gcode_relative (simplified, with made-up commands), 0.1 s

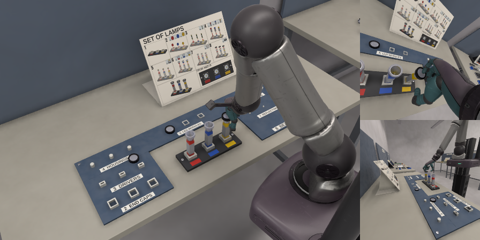R 434 -94 123, 2 0 -100, 79 -61 2, 28, tips 16 16 107, 17 76 105, 6 43 74, -10 40 66, -21 39 59. Camera -89 574 962, 55 -46 -70, -67 -75 -3

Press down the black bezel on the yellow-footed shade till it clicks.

G91 G1 X-0.1 Y0.4 Z2.7 A0.0 B0.0 C0.0 S31.1
